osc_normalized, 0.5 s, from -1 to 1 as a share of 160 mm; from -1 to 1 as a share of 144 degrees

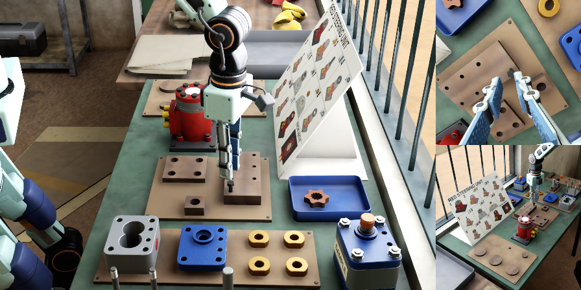R 510 -217 913, 0 1 -100, -58 -81 -1, 23. Base. Camera 314 -1095 1527, 16 83 -53, 98 -21 -2

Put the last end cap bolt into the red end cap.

[0.000, -0.055, -0.155, 0.000, 0.000, 0.000, 0.66, 0.000, 0.000, 0.000]
